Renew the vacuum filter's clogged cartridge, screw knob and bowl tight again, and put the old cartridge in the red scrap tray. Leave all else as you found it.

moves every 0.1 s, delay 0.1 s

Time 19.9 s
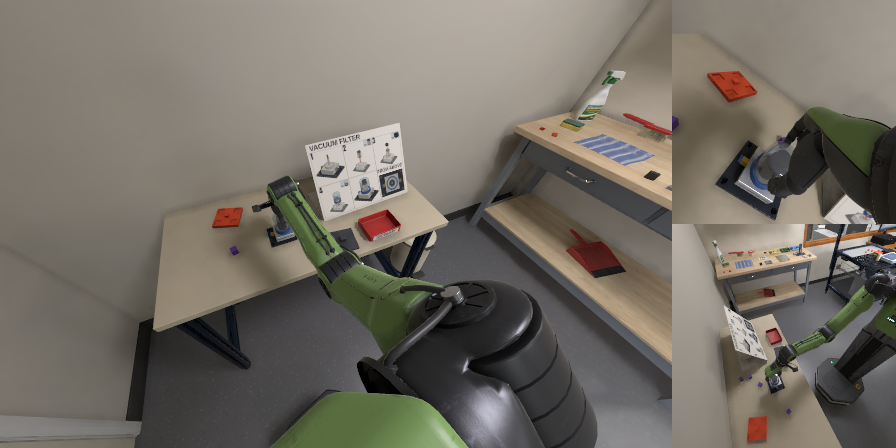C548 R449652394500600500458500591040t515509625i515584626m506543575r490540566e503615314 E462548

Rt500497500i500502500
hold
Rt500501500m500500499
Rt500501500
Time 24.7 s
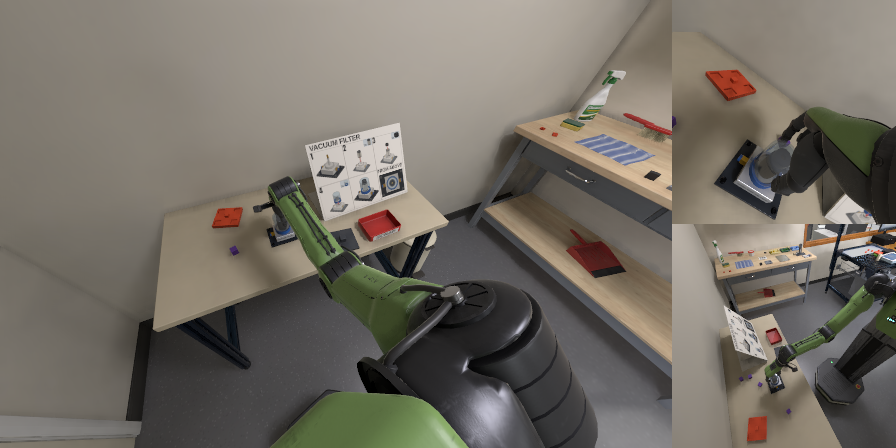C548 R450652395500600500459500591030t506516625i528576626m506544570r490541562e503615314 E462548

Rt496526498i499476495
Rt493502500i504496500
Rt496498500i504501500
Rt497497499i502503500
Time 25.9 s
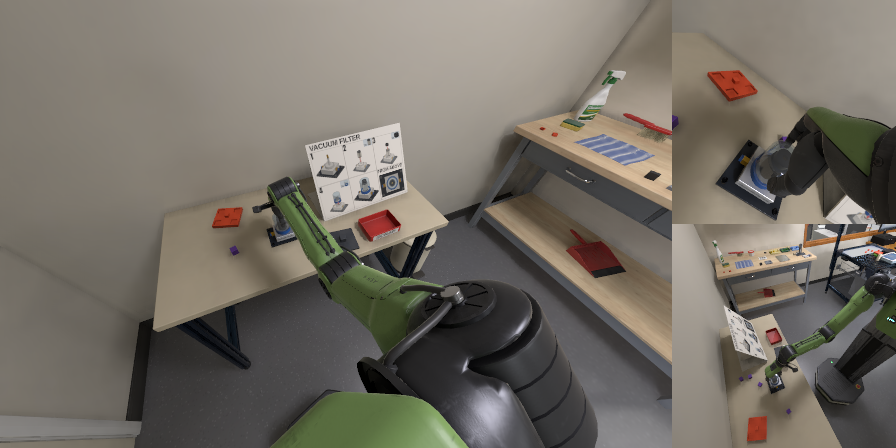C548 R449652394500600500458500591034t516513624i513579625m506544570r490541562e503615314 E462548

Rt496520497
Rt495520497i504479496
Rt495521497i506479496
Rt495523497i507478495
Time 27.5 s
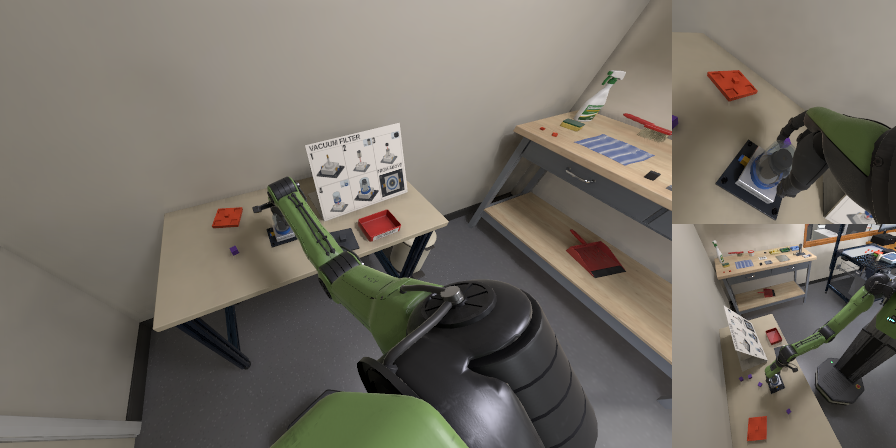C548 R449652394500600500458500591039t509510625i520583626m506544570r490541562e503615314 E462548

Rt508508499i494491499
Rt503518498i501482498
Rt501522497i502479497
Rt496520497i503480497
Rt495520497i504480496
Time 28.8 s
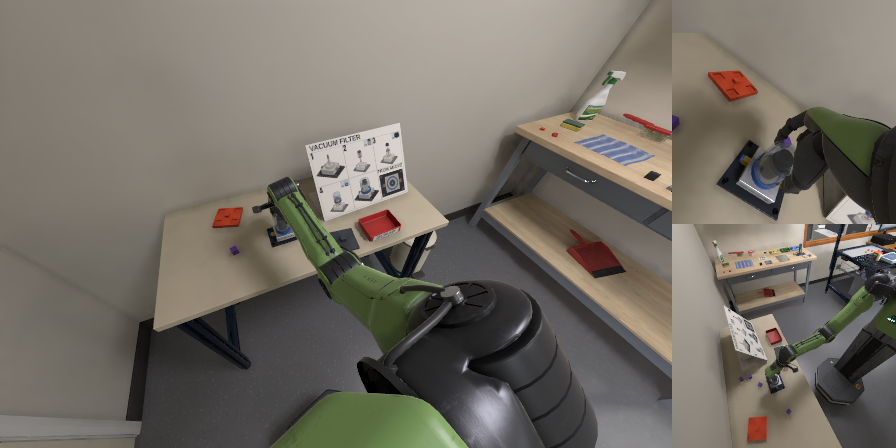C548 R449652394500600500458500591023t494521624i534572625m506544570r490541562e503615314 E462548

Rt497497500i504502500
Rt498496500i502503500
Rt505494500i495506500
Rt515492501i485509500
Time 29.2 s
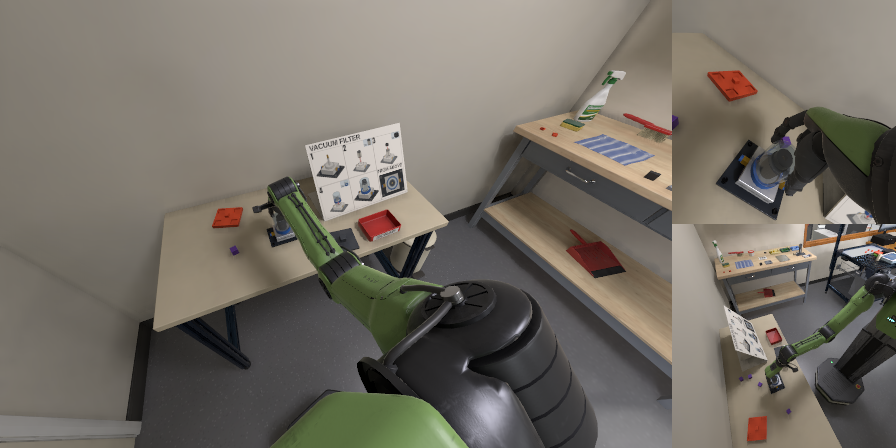C548 R449652394500600500458500591027t490517623i537574625m506544570r490541562e503615314 E462548

Rt523491500i479508500
Rt520495500i482503500
Rt511504499i491495500
Rt504515499i499485499
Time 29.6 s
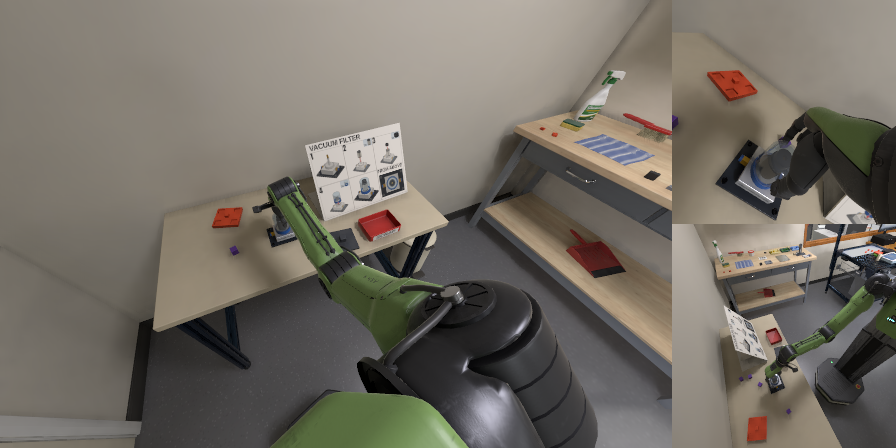C548 R449652394500600500458500591039t515510624i515582626m506544570r490541562e503615314 E462548

Rt501521497i502479497
Rt496520497i503479497
Rt495520497i503480496
Rt494520497i505480496
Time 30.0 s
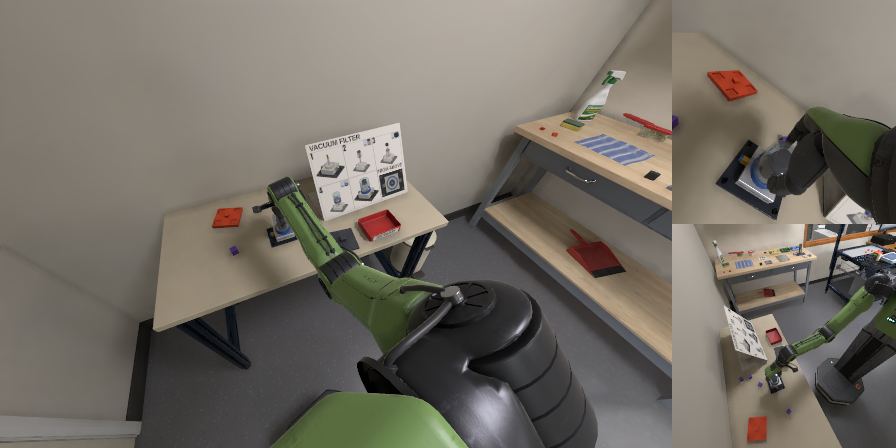C548 R449652394500600500458500591033t515513624i514578626m506544570r490541562e503615314 E462548

Rt495522497i506479496
Rt495523497i506479495
Rt496524498i505478495
Rt497525498i503477495
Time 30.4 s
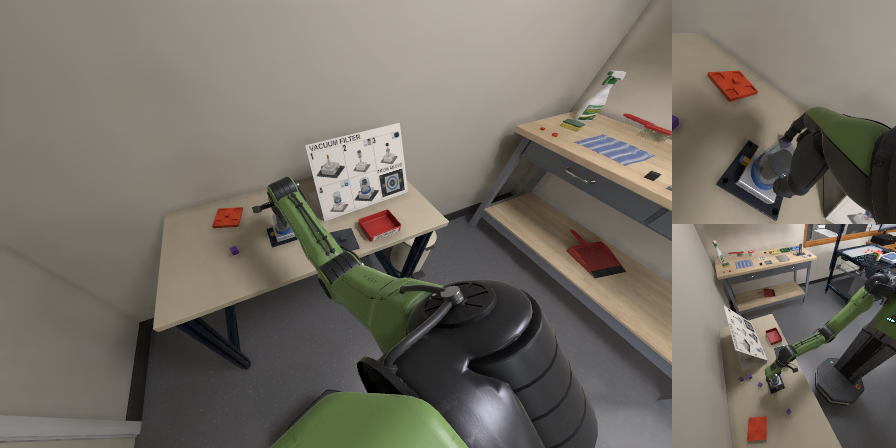C548 R449652394500600500458500591031t504515624i523576626m506544570r490541562e503615314 E462548

Rt499526498i501477495
Rt502525499i499478495
Rt496503500i505497500
Rt497499500i504501500
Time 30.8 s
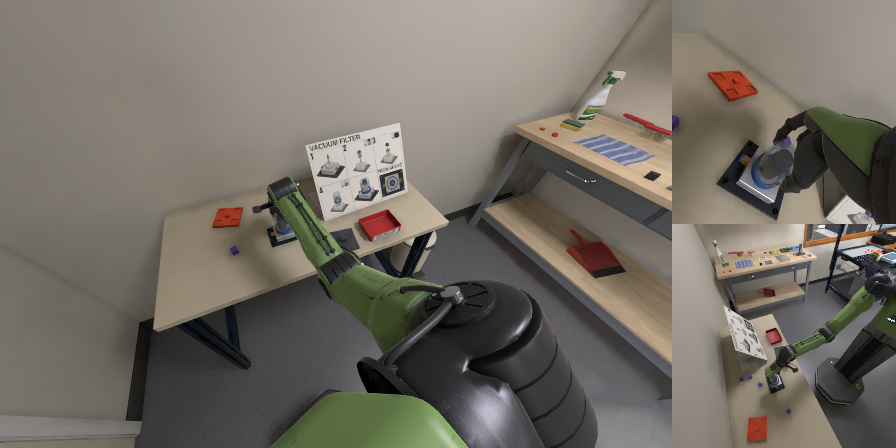C548 R449652394500600500458500591022t493521624i535571625m506544570r490541562e503615314 E462548

Rt497497500i503503500
Rt502495501i498505500
Rt511492501i489508500
Rt520492501i480508500
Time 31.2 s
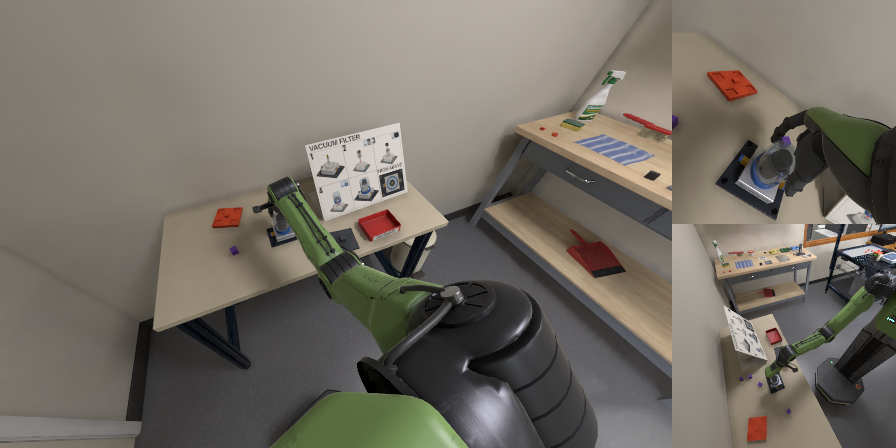C548 R449652394500600500458500591030t492516624i536576625m506544570r490541562e503615314 E462548

Rt523494500i479506500
Rt515500499i487499500
Rt507510498i496489499
Rt501519498i501480498
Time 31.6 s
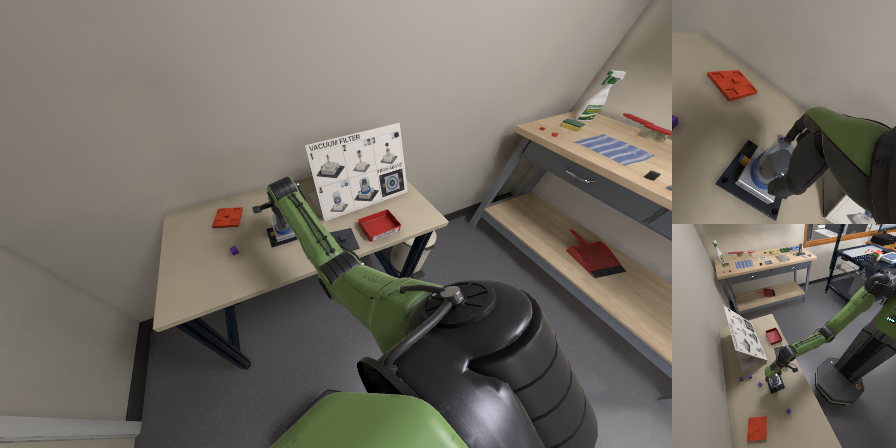C548 R449652394500600500458500591037t516511625i514581626m506544570r490541562e503615314 E462548

Rt500521497i502479497
Rt495520497i503480497
Rt494520497i504480496
Rt494521497i506480496
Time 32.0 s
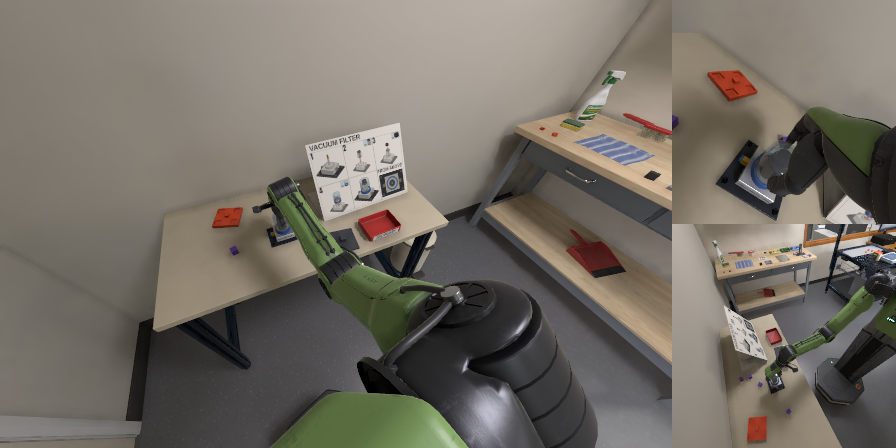C548 R449652394500600500458500591033t514513624i514578626m506544570r490541562e503615314 E462548

Rt494522497i506479495
Rt495524497i506478495
Rt496525498i505478495
Rt498526498i503477495
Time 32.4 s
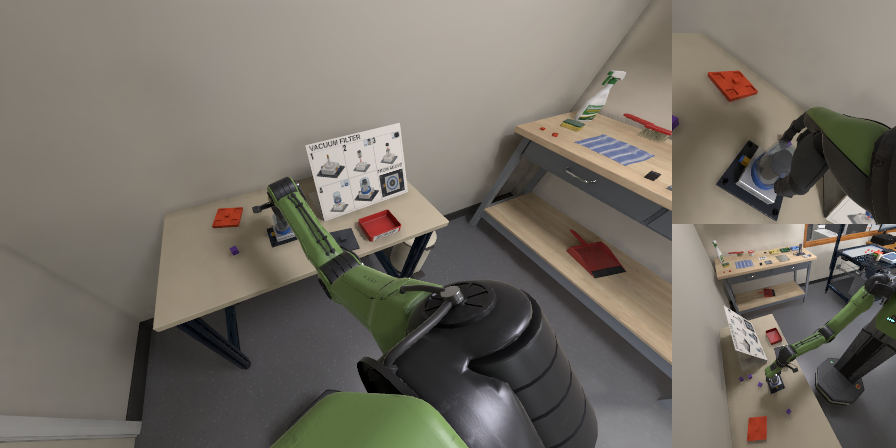C548 R449652394500600500458500591030t503515624i525576626m506544570r490541562e503615314 E462548

Rt501526499
Rt504524499i496479495
Rt496500500i503500500
Rt496497499i504502500
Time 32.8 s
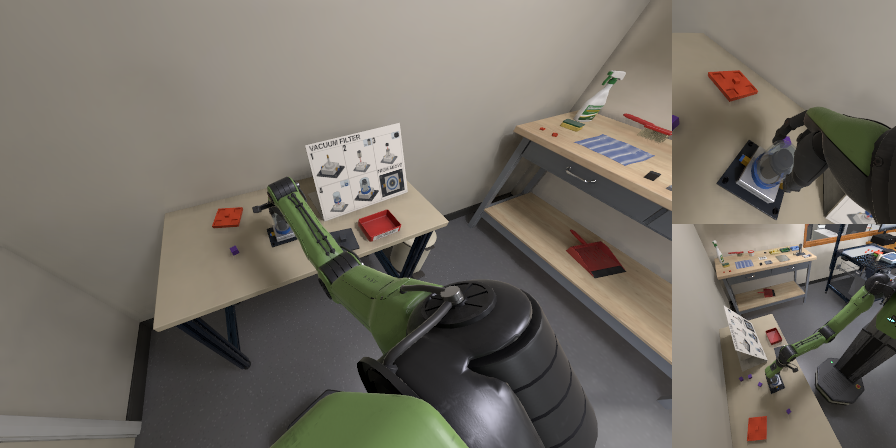C548 R449652394500600500458500591021t493522624i536571625m506544570r490541562e503615314 E462548

Rt499495500i501504500
Rt507493500i493507500
Rt517491501i483509500
Rt523492500i478507500
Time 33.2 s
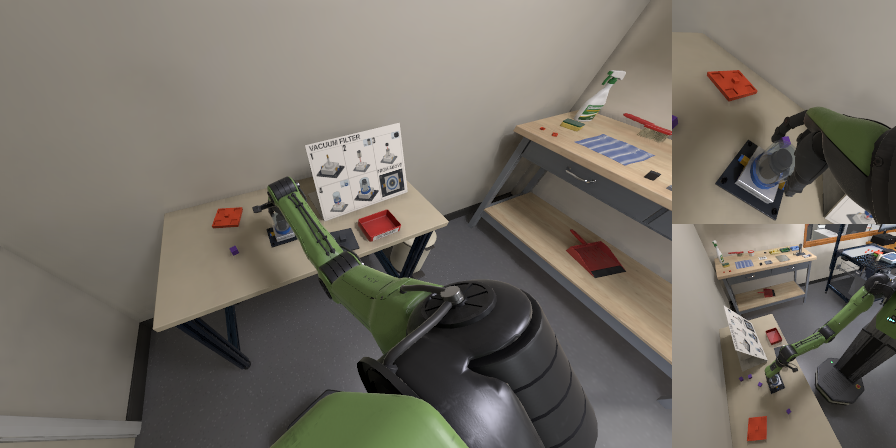C548 R449652394500600500458500591031t495515624i533578625m506544570r490541562e503615314 E462548

Rt518497500i484502500
Rt510506499i493493500
Rt503517498i499483498
Rt501521497i502479497
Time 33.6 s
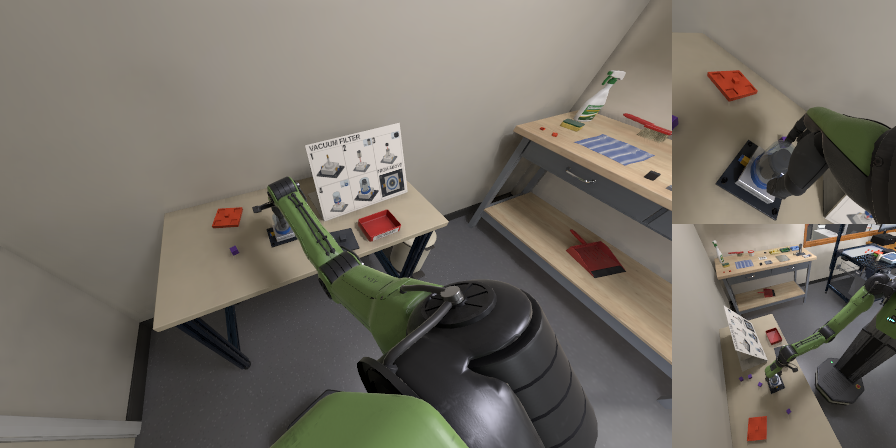C548 R449652394500600500458500591035t516512624i514579626m506544570r490541562e503615314 E462548

Rt496520497i503480497
Rt495520497i504480497
Rt494520497i505480496
Rt494522497i506479496
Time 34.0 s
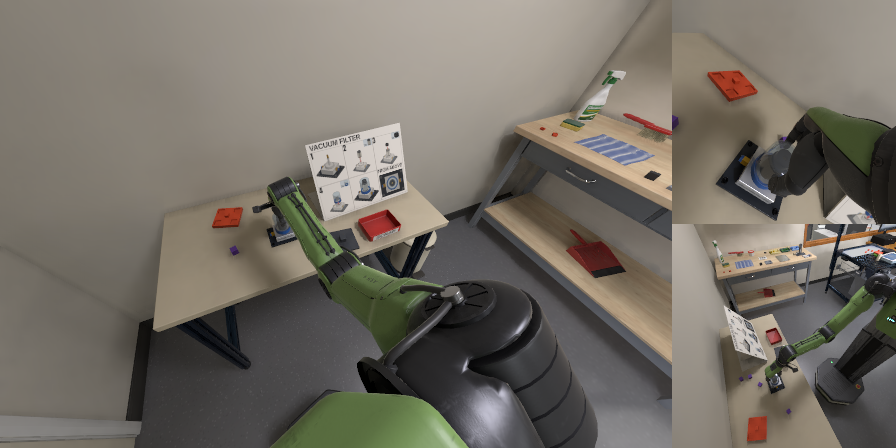C548 R449652394500600500458500591033t512513624i515578626m506544570r490541562e503615314 E462548

Rt494523497i506479495
Rt495525498i505478495
Rt497525498i503478495
Rt500526498i501477495
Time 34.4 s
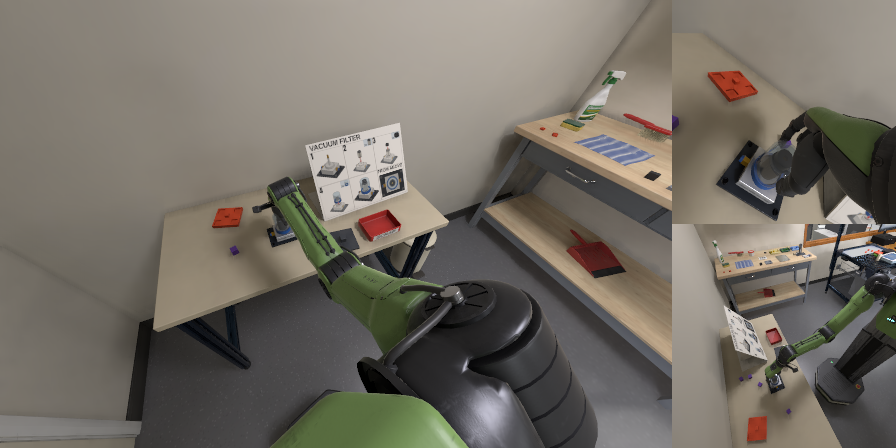C548 R449652394500600500458500591028t500517624i527575626m506544570r490541562e503615314 E462548

Rt503525499
Rt496501500i504498500
Rt497498500i504502500
Rt497497500i502503500
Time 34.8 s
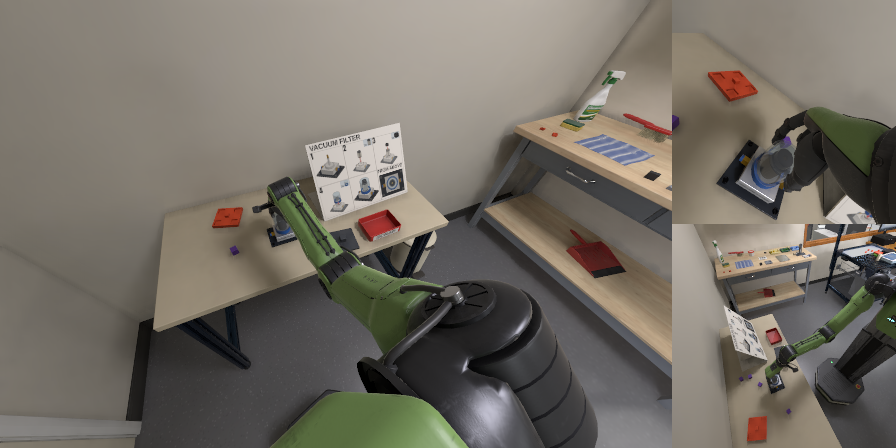C548 R449652394500600500458500591023t492520624i536572625m506544570r490541562e503615314 E462548

Rt503495500i496506500
Rt513492501i487509500
Rt522492501i480508500
Rt522494500i481505500
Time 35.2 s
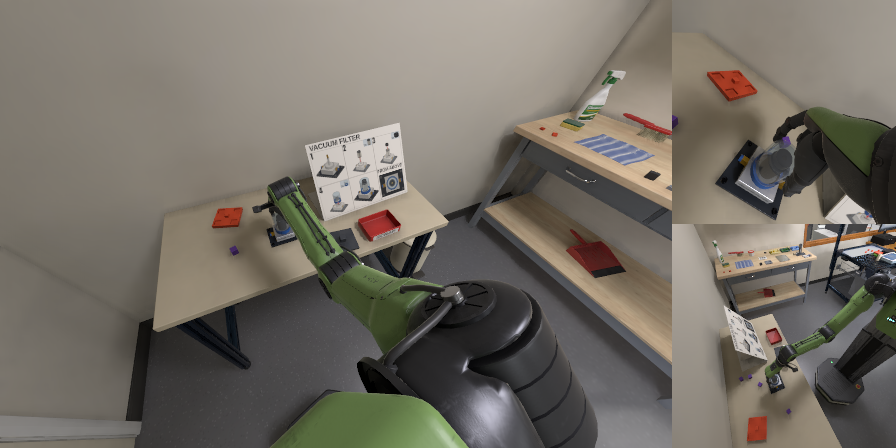C548 R449652394500600500458500591034t500513625i529580626m506544570r490541562e503615314 E462548

Rt513502499i489497500
Rt505513498i497486499
Rt501520497i501479497
Rt496520497i503479497
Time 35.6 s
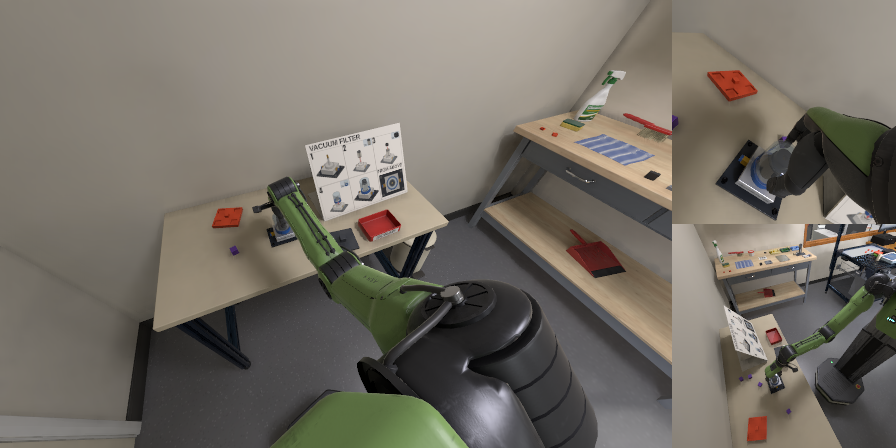C548 R449652394500600500458500591034t516513624i514578625m506544570r490541562e503615314 E462548

Rt495520497
Rt495520497i505480496
Rt495521497i505480496
Rt495523497i506479495
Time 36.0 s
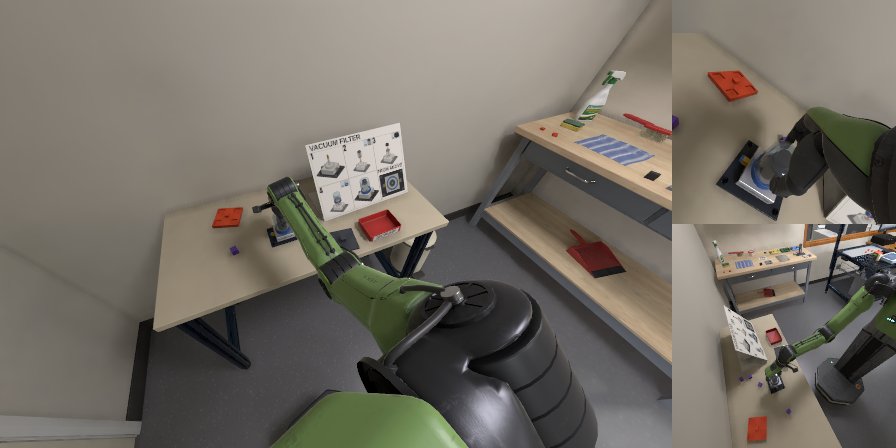C548 R449652394500600500458500591033t511513624i517577626m506544570r490541562e503615314 E462548

Rt495524498i506479495
Rt496525498i504478495
Rt499526498i502478495
Rt501525499i498478495
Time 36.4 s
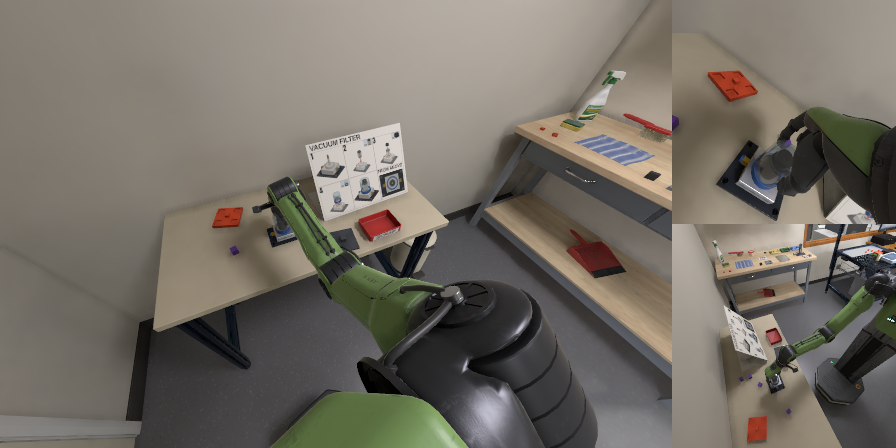C548 R449652394500600500458500591027t499518624i529574626m506544570r490541562e503615314 E462548

Rt496503500i505497500
Rt496499500i504500500
Rt496497499i504502500
Rt500497500i500504500
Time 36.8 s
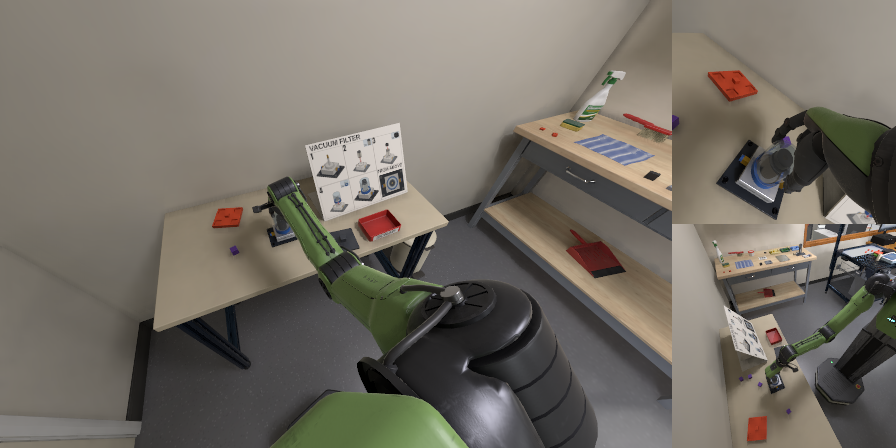C548 R449652394500600500458500591026t492518624i537572625m506544570r490541562e503615314 E462548

Rt509493501i491507500
Rt519491501i482509500
Rt523493500i478506500
Rt516499499i485501500
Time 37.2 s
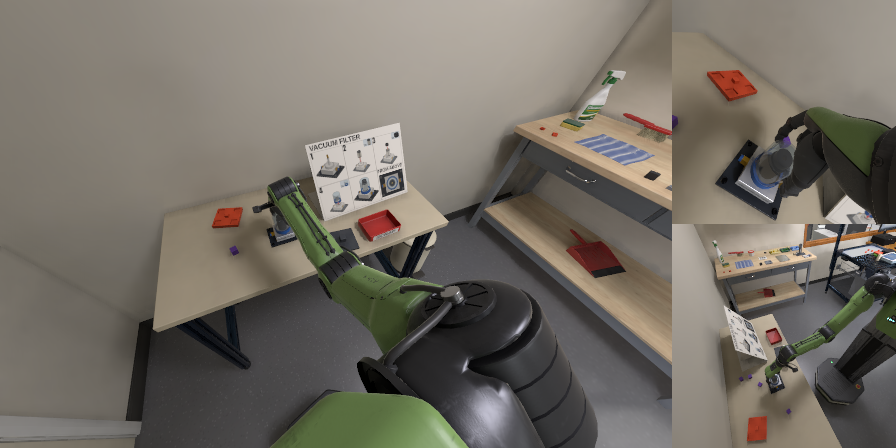C548 R449652394500600500458500591037t505511625i524581626m506544570r490541562e503615314 E462548

Rt508508499i494491500
Rt502518498i500482498
Rt501521497i502479497
Rt496520497i503480496
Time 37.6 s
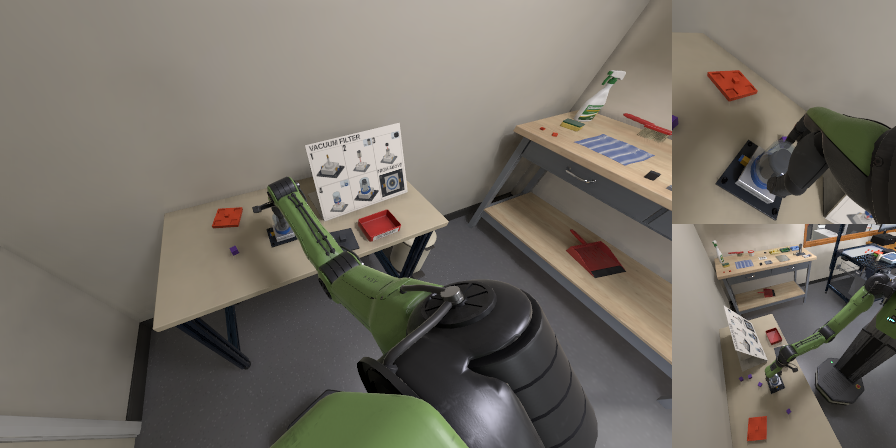C548 R449652394500600500458500591033t516513624i513578626m506544570r490541562e503615314 E462548

Rt495520497i504480496
Rt494521497i506480496
Rt494522497i506479495
Rt495523497i506479495
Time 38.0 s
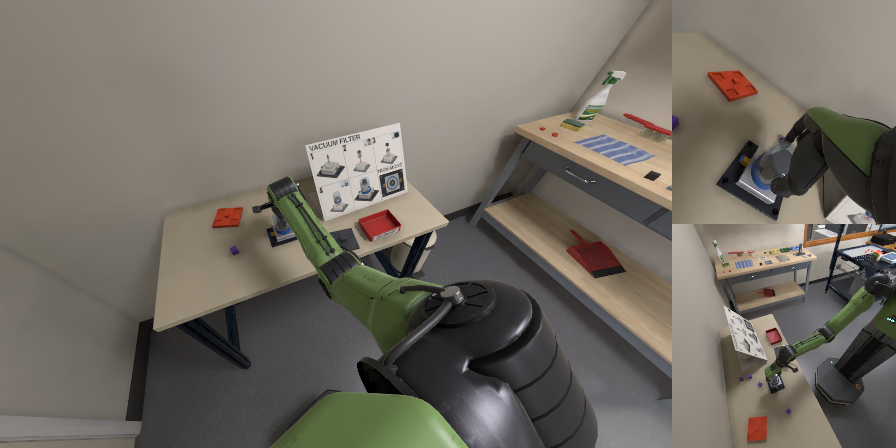C548 R449652394500600500458500591032t508514624i519577626m506544570r490541562e503615314 E462548

Rt496525498i505478495
Rt497526498i503478495
Rt500526499i500477495
Ri497478495
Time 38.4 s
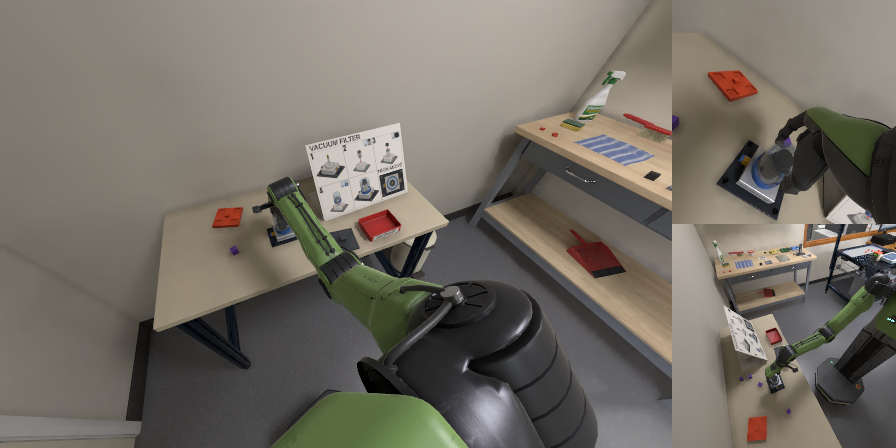C548 R449652394500600500458500591024t495520624i532573625m506544570r490541562e503615314 E462548

Rt496501500i504498500
Rt496497500i504502500
Rt498496500i502503500
Rt505494501i495506500
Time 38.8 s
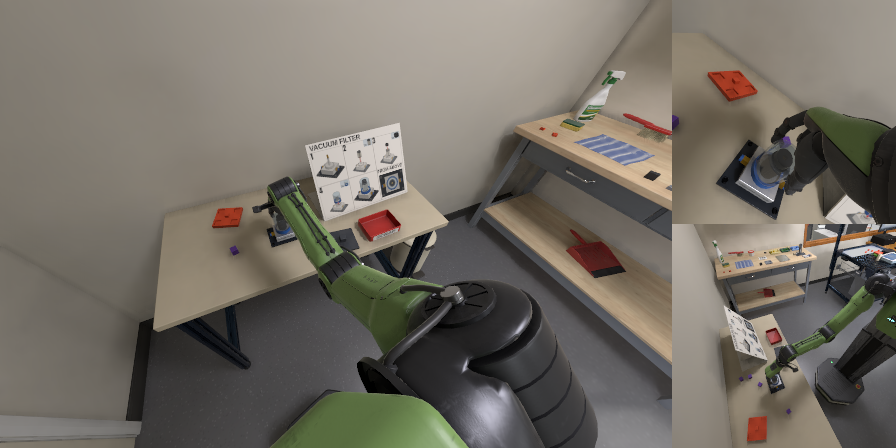C548 R449652394500600500458500591026t490518623i538573625m506544570r490541562e503615314 E462548

Rt515492501i485509500
Rt523492501i478508500
Rt520496499i482503500
Rt512504499i491495500
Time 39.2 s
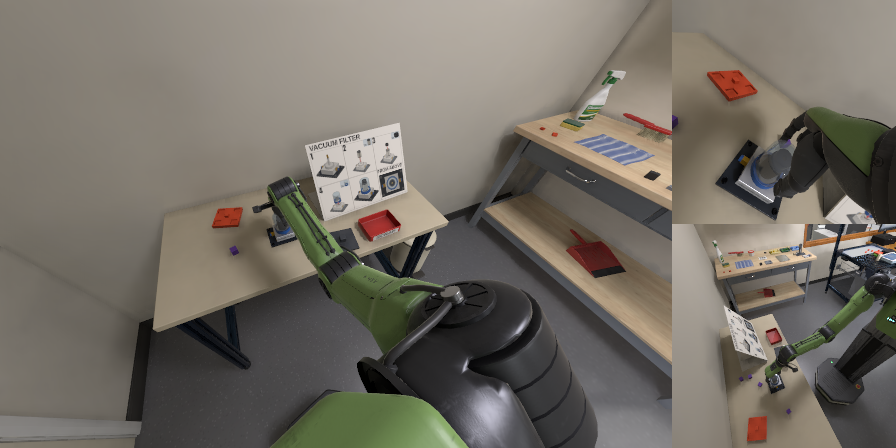C548 R449652394500600500458500591039t512510625i516583626m506544570r490541562e503615314 E462548

Rt504515498i498485499
Rt501521497i502479497
Rt496520497i503480497
Ri504480496
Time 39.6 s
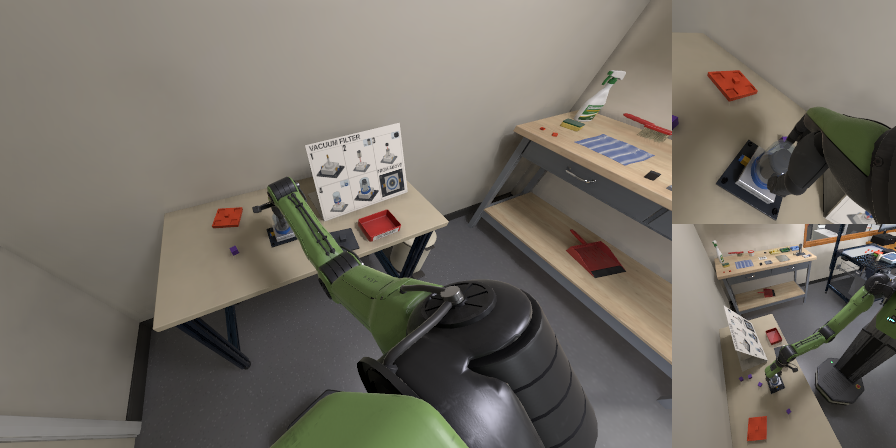C548 R449652394500600500458500591033t515513624i514578626m506544570r490541562e503615314 E462548

Rt495520497i505480496
Rt495521497i506479495
Rt495523497i506479495
Rt495524498i505478495
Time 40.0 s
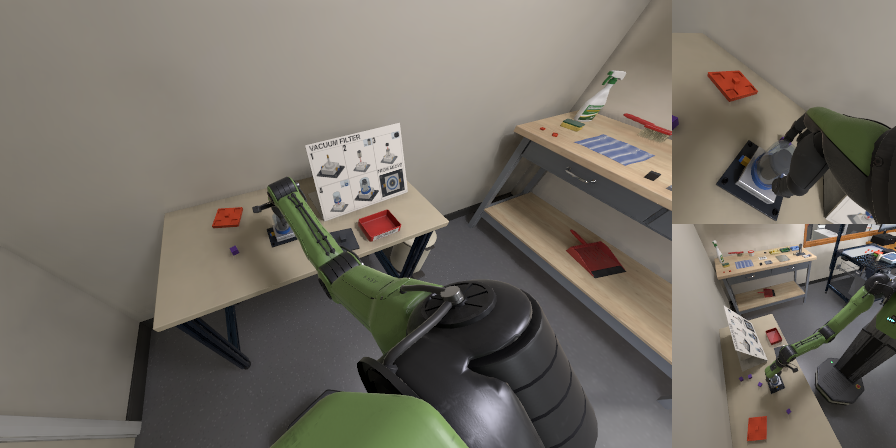C548 R449652394500600500458500591031t506514624i522576626m506544570r490541562e503615314 E462548

Rt497525498i503478495
Rt499526498i501477495
Rt502525499
Rt496502500i504497500
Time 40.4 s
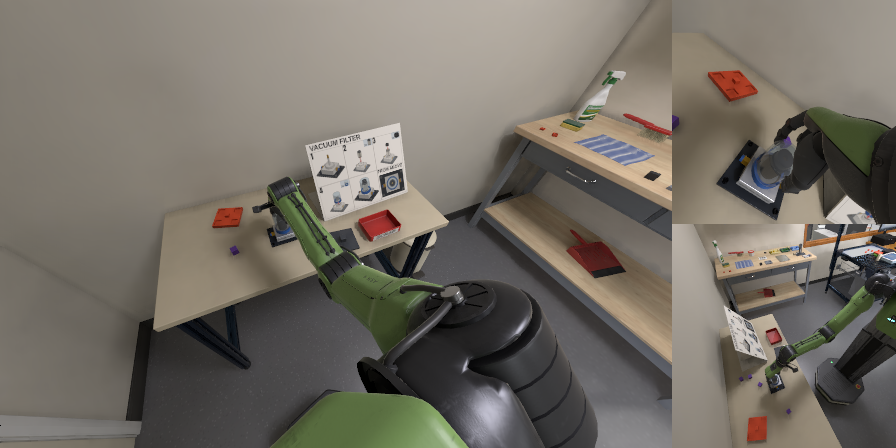C548 R449652394500600500458500591023t494521624i534571625m506544570r490541562e503615314 E462548

Rt497499500i504501500
Rt497497500i504502500
Rt501495500i498505500
Rt511493501i489508500
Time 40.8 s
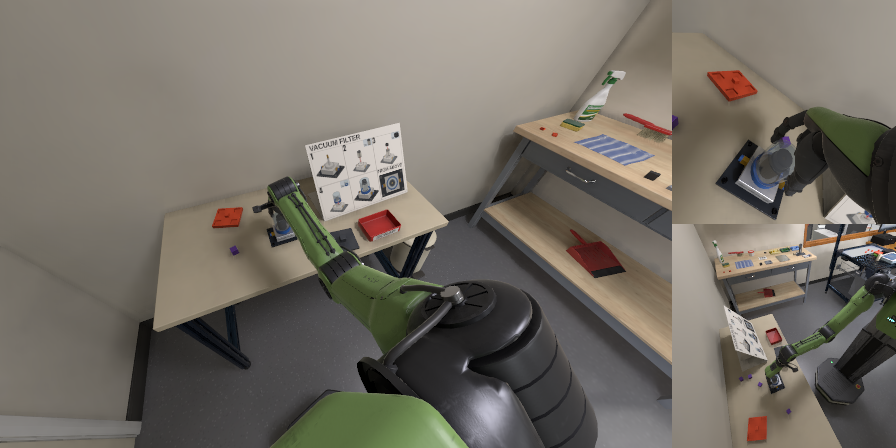C548 R449652394500600500458500591028t491516624i538574625m506544570r490541562e503615314 E462548

Rt520492501i480509500
Rt522494500i479506500
Rt515500499i487499500
Rt507511498i496488499
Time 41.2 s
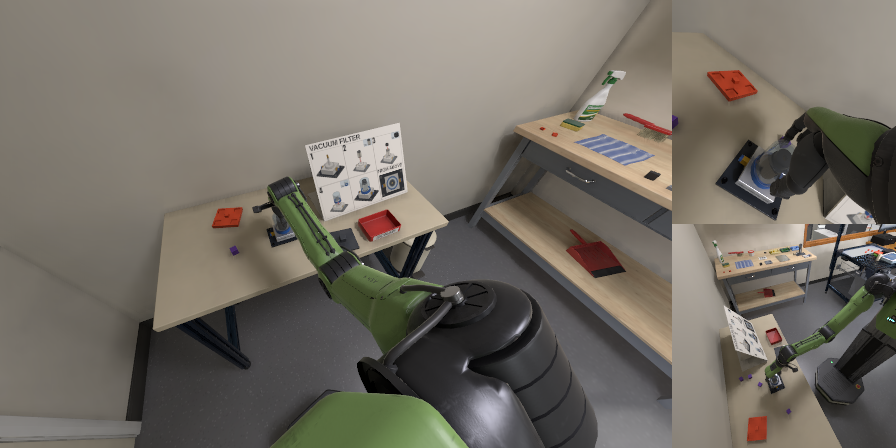C548 R449652394500600500458500591039t515510624i514582626m506544570r490541562e503615314 E462548

Rt502519498i501480498
Rt500521497i502479497
Rt495520497i503480496
Rt494520497i504480496
